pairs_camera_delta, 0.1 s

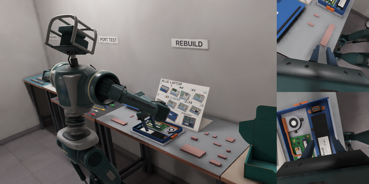R 78 227 1561, 34 94 8, -72 31 -62, 57. L -241 101 1839, 63 77 -6, -51 35 -79, 23. Base. Camera 811, -11 -93 -34

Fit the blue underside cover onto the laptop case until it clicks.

R: position x=+1 y=-5 z=-2 rotation rx=-0.4 ry=-0.9 rz=-0.4 | L: position x=+5 y=-1 z=+3 | base forward=+0 left=+0 turn_left=+0.0
